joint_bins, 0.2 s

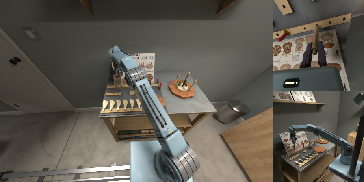R joints -28 58 -5 39 -26 99 -6, 680 304 167, -1 0 -100, 0 100 0, 16. Torso joints 494. Base. Camera 19 181 661, 68 -3 -73, -5 -100 0

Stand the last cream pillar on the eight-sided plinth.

132 115 128 142 128 127 124 1 128 128 128 128
